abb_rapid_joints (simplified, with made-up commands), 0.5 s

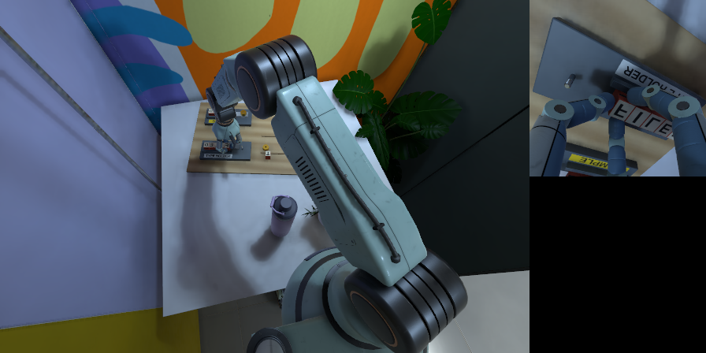R joints -20 60 76 2 37 -57, 562 229 800, 3 7 -100, 25 97 7, 20, tips 0 -12 146, 19 9 146, -19 9 146. Torso joints 313. Base. Head -12 63. Camera 30 196 1545, 44 -9 -89, -21 -98 0
MoveAbsJ [-20.3,59.5,76.0,2.3,37.1,-57.0], v10, fine, tool0;
g_MoveTo 19.9;
Set_thumb [0.0,-12.2,145.8];
Set_index [19.0,8.7,146.1];
Set_middle [-18.5,9.2,146.2];
Set_torso [313.3];
Set_base [0.0,0.0,0.0];
Set_head [-12.1,63.1];

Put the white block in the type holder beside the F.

MoveAbsJ [-20.4,59.6,76.0,2.3,37.0,-56.9], v10, fine, tool0;
g_MoveTo 36.7;
Set_thumb [0.0,-25.8,146.7];
Set_index [22.2,12.9,147.0];
Set_middle [-22.7,13.1,147.1];
Set_base [-0.1,-0.1,0.0];
